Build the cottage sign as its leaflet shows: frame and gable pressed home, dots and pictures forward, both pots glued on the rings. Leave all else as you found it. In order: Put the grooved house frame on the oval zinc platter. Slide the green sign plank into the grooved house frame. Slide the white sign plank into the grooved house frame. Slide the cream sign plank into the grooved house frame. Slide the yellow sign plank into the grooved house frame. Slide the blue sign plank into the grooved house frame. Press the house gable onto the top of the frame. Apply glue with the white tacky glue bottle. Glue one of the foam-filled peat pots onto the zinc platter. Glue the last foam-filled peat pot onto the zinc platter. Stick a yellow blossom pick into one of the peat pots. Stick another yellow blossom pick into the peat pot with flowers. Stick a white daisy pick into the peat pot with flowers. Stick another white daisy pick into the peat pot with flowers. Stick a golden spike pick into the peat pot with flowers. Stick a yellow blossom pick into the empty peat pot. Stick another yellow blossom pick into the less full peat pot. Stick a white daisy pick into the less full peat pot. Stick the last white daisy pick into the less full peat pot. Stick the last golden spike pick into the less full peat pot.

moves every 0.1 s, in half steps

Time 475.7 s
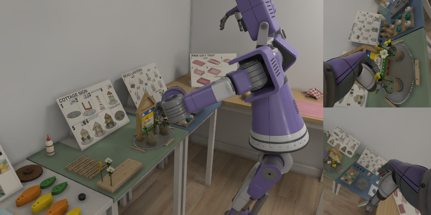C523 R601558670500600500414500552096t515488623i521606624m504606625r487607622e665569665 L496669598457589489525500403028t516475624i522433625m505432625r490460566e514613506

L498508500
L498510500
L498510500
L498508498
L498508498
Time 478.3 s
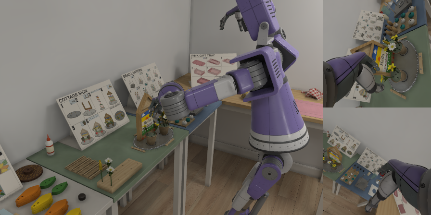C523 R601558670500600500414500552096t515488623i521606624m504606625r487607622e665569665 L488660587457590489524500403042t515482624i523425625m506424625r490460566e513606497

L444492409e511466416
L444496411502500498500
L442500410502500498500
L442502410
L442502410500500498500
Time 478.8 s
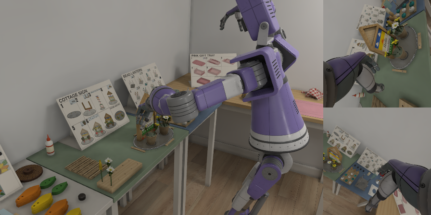C523 R601558670500600500414500552096t515488623i521606624m504606625r487607622e665569665 L473659562459591490524500403042t515482624i523425625m506424625r490460566e518598476

L442504410500500496500
L442508408
L442514410500502498500
L442518410500502498500
L445522413502500498500
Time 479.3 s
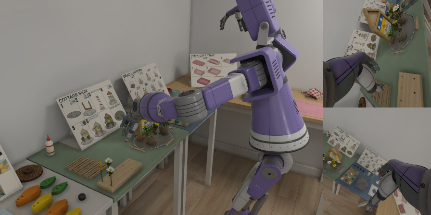C523 R601558670500600500414500552096t515488623i521606624m504606625r487607622e665569665 L458663538462592491523500403042t515482624i523425625m506424625r490460566e524593465

L444528411
L445532413500500498500e502502498
L447532419
L456530430500500498500
L468526445
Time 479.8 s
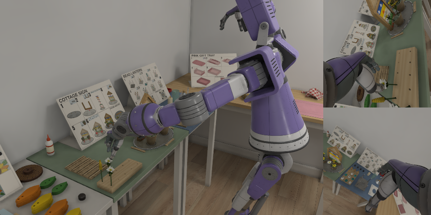C523 R601558670500600500414500552096t515488623i521606624m504606625r487607622e665569665 L444671516464593491524500403042t515482624i523425625m506424625r490460566e524595464

L481514472500502500500
hold
hold
hold
L502520498
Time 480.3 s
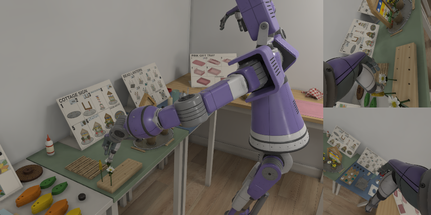C523 R601557670500600500414500552096t515488623i521606624m504606625r487607622e665569665 L443673514463593491523500403042t515482624i523425625m506424625r490460566e524597465

L504534496500498500500
L504526498
L502508500
hold
hold
Lt500495500i498507500m498507500
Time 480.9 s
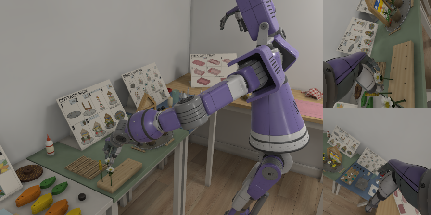C523 R601557670500600500414500552096t515488623i521606624m504606625r487607622e665569665 L444677514464593491524500403042t515482624i523425625m506424625r490460566e524599466

Lt501492501i498508500m498508500
hold
hold
Lt500495499i499502500m500503499
Lt501493499i499503500m500505499
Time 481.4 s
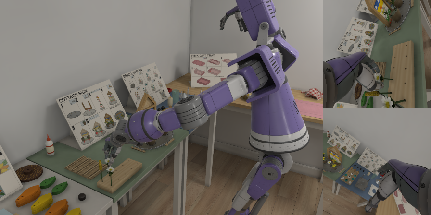C523 R601558670500600500414500552096t515488623i521606624m504606625r487607622e665569665 L444677514464593491524500403030t516476625i521431625m504431626r490460566e524599466

Lt501491498i498504500m500506498
Lt501489497i499506499m500507498
Lt500488497m500508498
Lt500487496i500507498m500508497
hold
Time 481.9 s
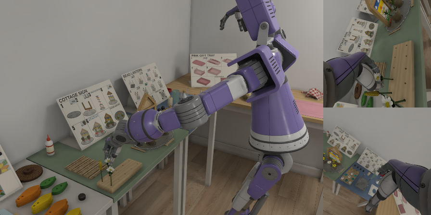C523 R601558670500600500414500552096t515488623i521606624m504606625r487607622e665569665 L444677514464593491524500403028t517475624i520432626m503433625r490460566e524599466

hold
L500482500
L502462502500502500500
L517452512498510500500
L537452526498518498500
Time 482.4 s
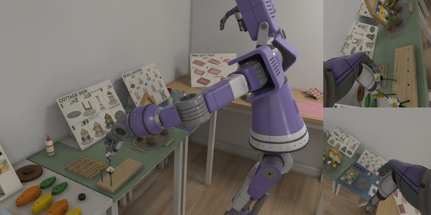C523 R601557670500600500414500552096t515488623i521606624m504606625r487607622e665569665 L446669515463593492519499402028t517476624i520433625m503433625r490460566e525596463

L557450542496526496500
L568448555494532497500
L573450563494536497500e503476492
L574456569493538495500e498484500
L570462577493540495500e487492513
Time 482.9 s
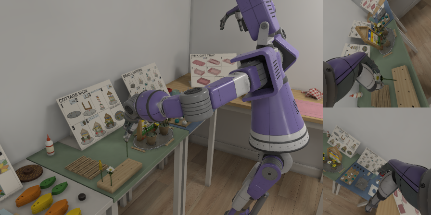C523 R601557670500600500414500552096t515488623i521606624m504606625r487607622e665569665 L465656532464593498487493401028t517476624i520433625m503433625r490460566e527590460

L565472586493540493500e477500529
L556480593493538493500e466506544
L553488599495538492500e460510557
L547500602495538492500
L537500605495538492500
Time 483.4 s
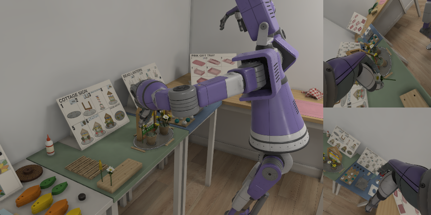C523 R601557670500600500414500552096t515488623i521606624m504606625r487607622e665569665 L479653558470595505453489413028t517476624i520433625m503433625r490460566e518591472

L529508606493538491500
L523514604495536490500
L517518607495536492500e472516620
L509522608495536492500e480514635
L504524610495536492500e494516649
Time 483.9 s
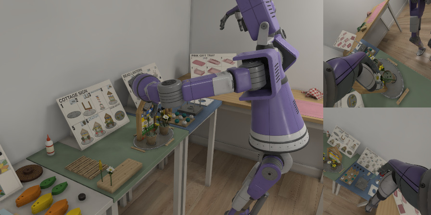C523 R601557670500600500414500552096t515488623i521606624m504606625r487607622e665569665 L484657587481598508425491435028t517476624i520433625m503433625r490460566e509597504

L503530604495534490500e509518658
L501522588497528492500e524510650
L499518568497522494500e536504635
L498508538498512498500
hold
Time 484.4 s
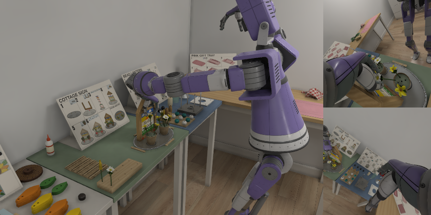C523 R601558671500600500414500552096t515488623i521606624m504606625r487607622e665569665 L485662605489599509412495452028t517476624i520433625m503433625r490460566e515599540

hold
hold
hold
hold
L502500496
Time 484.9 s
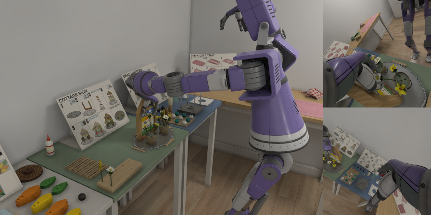C523 R601558670500600500414500552096t515488623i521606624m504606625r487607622e665569665 L485662605488599508413494452028t517476624i520433625m503433625r490460566e515599540

L501500492500498500500
L501500492
hold
hold
hold
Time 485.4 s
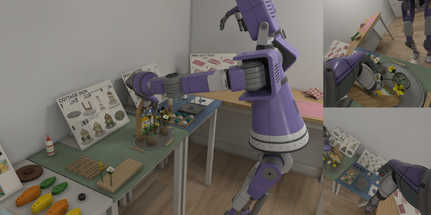C523 R601558670500600500414500552096t515488623i521606624m504606625r487607622e665569665 L485662604488599508413494451028t517476624i520433625m503433625r490460566e514599537

hold
hold
L498502502
L494504505
L494506505500498500500
L494506503
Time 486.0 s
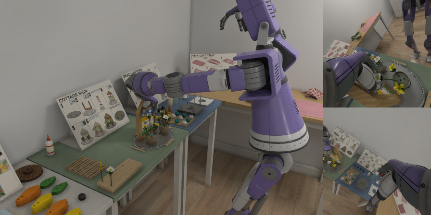C523 R601558670500600500414500552096t515488623i521606624m504606625r487607622e665569665 L484663604488599508413494450028t517476624i520433625m503433625r490460566e515599540

L496508500
L500510498
L502510498
L500508498
L500508498
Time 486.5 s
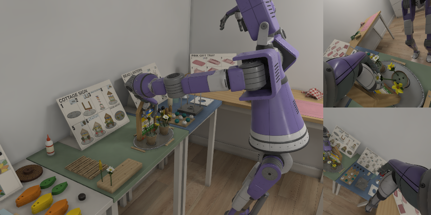C523 R601557670500600500414500552096t515488623i521606624m504606625r487607622e665569665 L484665604488599508413494450028t517476624i520433625m503433625r490460566e516601541

L500508498
L500510498
L502510498
L502510498
L500508496
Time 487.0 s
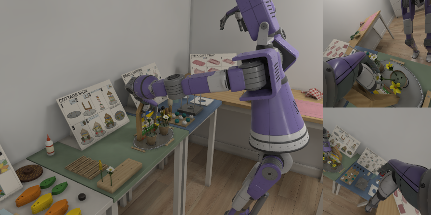C523 R601558670500600500414500552096t515488623i521606624m504606625r487607622e665569665 L484668603488599508413494450028t517476624i520433625m503433625r490460566e516602540

L500510496
L500510498
L502510498
L502508498
hold
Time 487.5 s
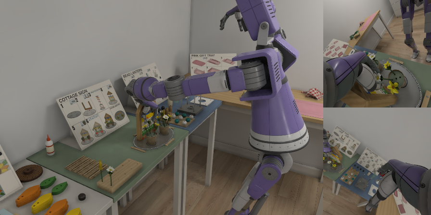C523 R601558670500600500414500552096t515488623i521606624m504606625r487607622e665569665 L484670603488599508413494450028t517476624i520433625m503433625r490460566e516603540

L500502500
hold
hold
Lt498498500i501500500m501500500
Lt499500500i501500500m501500500
Lt501500500i499500500m499500500
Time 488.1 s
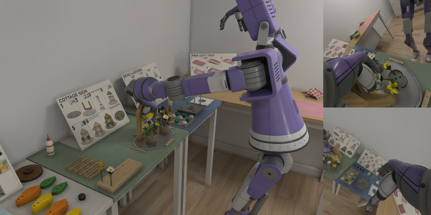C523 R601558670500600500414500552096t515488623i521606624m504606625r487607622e665569665 L484670603488599508413494450030t516477624i521432626m504432626r490460566e516603540

Lt501500500i499499500m499500500
Lt501501500i499498500m499499500
L500496500t500502500i500497500m500498500
L498478500500498500500t500505500i500494500m500493500
L491460495500496500500t499504500i502495500m502494500
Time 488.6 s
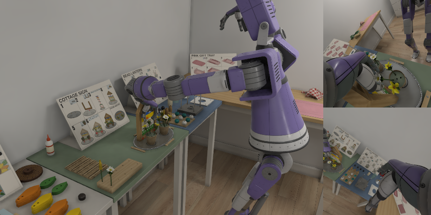C523 R601558670500600500414500552096t515488623i521606624m504606625r487607622e665569665 L484667603488599508414494450039t517481624i520427626m503427626r490460566e516603539

L482460466500486500500i503496500m503496500
L475468434500476500500t499501500e467486395
L471472413502470500500e471484378
L467470401502466500500i501500500e483484375
L465474397502466498500e496486382
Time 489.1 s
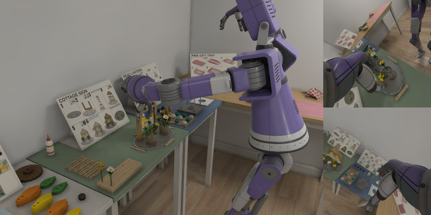C523 R601557670500600500414500552096t515488623i521606624m504606625r487607622e665569665 L476658582486599505429493429043t516482624i523424626m506425626r490460566e509598513

L465480397502466498500e505488391
L465484397502464500500e511488398
L463488397502464502500m501499500e518488408
L462494391502464500500e523490413
L465500393502466500500e526490421
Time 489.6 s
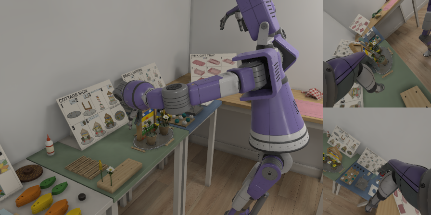C523 R601558670500600500414500552096t515488623i521606624m504606625r487607622e665569665 L466655553484599502457495410043t516482624i524424626m506424626r490460566e513595485

L465506395502466502500
L463510395502464502500
L463518395502464502500
L463524399502464504500
L465532399502464504500
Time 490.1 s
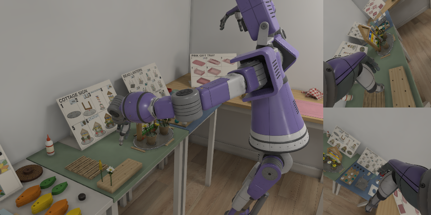C523 R601557670500600500414500552096t515488623i521606624m504606625r487607622e665569665 L456659525482598499490497401043t516482624i524424626m507424626r490460566e521594469

L466536401502466504500
L465544399502464504500
L468546405502466504500e512504485
L474542420502470504500
L478530442500478504500
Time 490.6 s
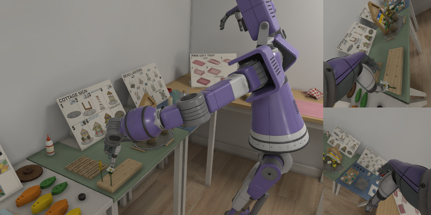C523 R601557670500600500414500552096t515488623i521606624m504606625r487607622e665569665 L448671500480598496520500402043t516482624i524424626m507424626r490460566e526595463

L488520465500488502500
L497506488500496500500
L500500500
hold
hold
hold
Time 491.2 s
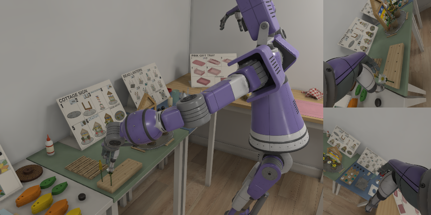C523 R601558670500600500414500552096t515488623i521606624m504606625r487607622e665569665 L447672497480598495523500403043t516482624i524424626m507424626r490460566e526597463

L504510498
L506518495
L504522498502500500500
L502520500
L500514500
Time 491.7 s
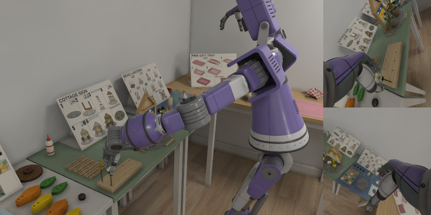C523 R601558670500600500414500552096t515488623i521606624m504606625r487607622e665569665 L448676497480598496523501403043t516482624i524424626m507424626r490460566e526599464

hold
hold
hold
Lt500492500i497509500m497509500
hold
hold
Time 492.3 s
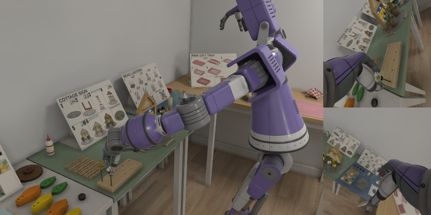C523 R601558670500600500414500552096t515488623i521606624m504606625r487607622e665569665 L448677497480598496523501403031t516477624i521431626m504430626r490460566e526599464

Lt501496500m500503499
Lt501494500i500503499m501503499
Lt501491499i501504498m501504498
Lt501489498m501505498
Lt501487497i500505498m500506497
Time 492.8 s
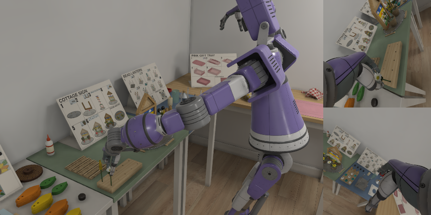C523 R601558670500600500414500552096t515488623i521606624m504606625r487607622e665569665 L448677497480598496523500403029t516476625i522432625m505432625r490460566e526599464

Lt501486496
Lt500485496i499505500m499507498
hold
hold
L500482500
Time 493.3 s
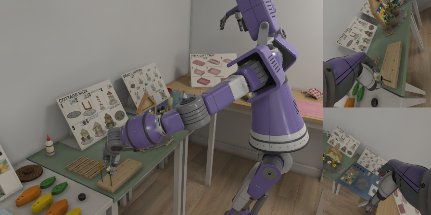C523 R601558670500600500414500552096t515488623i521606624m504606625r487607622e665569665 L448677497480598496523501403028t517474624i521431626m503431626r490460566e526599464

L502464502
L510456517
L520458540504500502500
L531458565506500501500
L541458582508500501500
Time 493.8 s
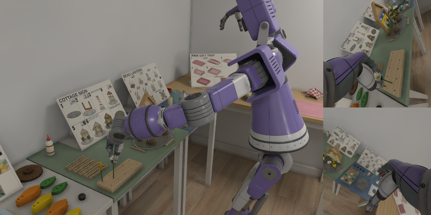C523 R601558670500600500414500552096t515488623i521606624m504606625r487607622e665569665 L452666505479598498523503403028t517474624i521431626m503431626r490460566e529593458

L546462592508498501500
L548470595508498501500
L546478598508500501500
L548486597508500501500
L549490599510500501500e487500513
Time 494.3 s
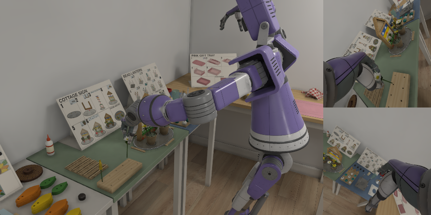C523 R601558670500600500414500552096t515488623i521606624m504606625r487607622e665569665 L465659532477597504524510403028t517474624i521431626m503431626r490460566e530591457

L548492597510498501500e482502520
L548496597508498501500e479508526
L549500599508500501500
L549500599508500503500
L551502599508498503500
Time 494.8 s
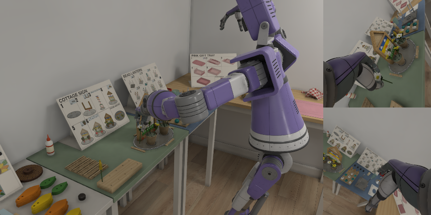C523 R601558670500600500414500552096t515488623i521606624m504606625r487607622e665569665 L478658559476596512524518405028t517474624i521431626m503431626r490460566e524594465

L549504599510498501500
L546508598510498501500
L541516584508498503500
L531520563506500503500
L516514535504500502500
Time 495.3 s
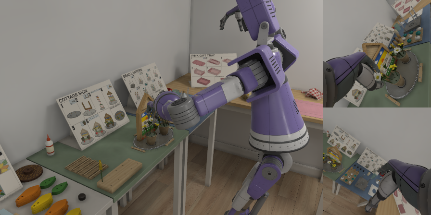C523 R601558671500600500414500552096t515488623i521606624m504606625r487607622e665569665 L489661583474595519525525407028t517474624i521431626m503431626r490460566e519606478

hold
hold
hold
hold
hold
L502502500
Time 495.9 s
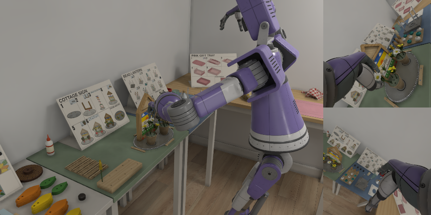C523 R601558670500600500414500552096t515488623i521606624m504606625r487607622e665569665 L490661584474594519525526407028t517474624i521431626m503431626r490460566e519608479

L502506502500500498500
L502508504
L502508504
L502508502502500498500
L502508502
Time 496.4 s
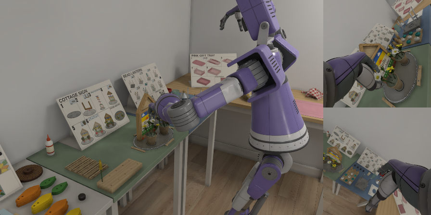C523 R601558670500600500414500552096t515488623i521606624m504606625r487607622e665569665 L490663585475595520526526407028t517474624i521431626m503431626r490460566e519609480

L500510502500500498500
L500510504
L498508504
L500506502
L500508502
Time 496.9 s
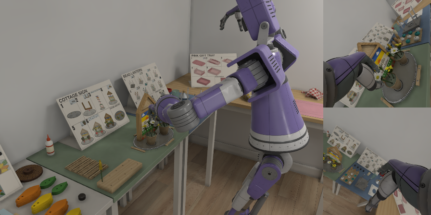C523 R601558670500600500414500552096t515488623i521606624m504606625r487607622e665569665 L491666586476595520526526407028t517474624i521431626m503431626r490460566e519610481

L500510502
L498510502
L498508502
L498508502
L500510502
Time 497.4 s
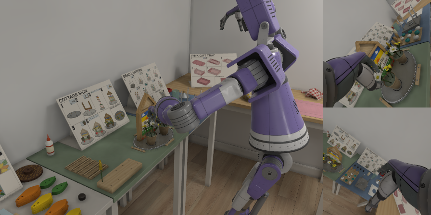C523 R601558670500600500414500552096t515488623i521606624m504606625r487607622e665569665 L490668586476595520526526407028t517474624i521431626m503431626r490460566e519611482

L500510502
L500510502
L500510502
L498508502
L498504502
